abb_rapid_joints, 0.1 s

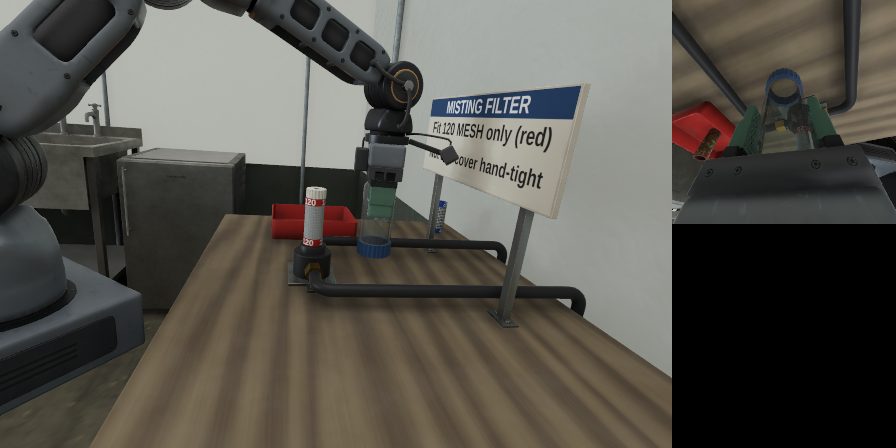R joints 37 32 83 0 65 25, 473 -313 128, 0 0 -100, -89 -46 0, 54. Torso joints 467. Base. Camera -89 -548 264, 84 47 -28, 51 -86 8
MoveAbsJ [37.2,32.4,82.6,0.3,65.0,25.0], vmax, fine, tool0;
g_MoveTo 53.7;
Set_torso [466.7];
Set_base [0.0,0.0,0.0];

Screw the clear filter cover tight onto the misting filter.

MoveAbsJ [37.2,30.4,81.0,0.2,68.8,-3.1], vmax, fine, tool0;
g_MoveTo 42.1;
Set_base [0.2,0.0,0.0];
